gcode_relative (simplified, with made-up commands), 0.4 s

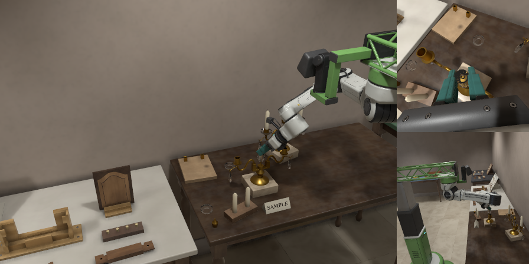R 679 284 989, 51 42 -75, 63 -78 0, 23. Base. Camera -653 1020 1947, 83 -27 -49, -33 -94 -3

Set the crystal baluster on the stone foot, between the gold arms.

G91 G1 X0.4 Y-0.7 Z-20.7 A0.0 B0.5 C0.1 S18.9
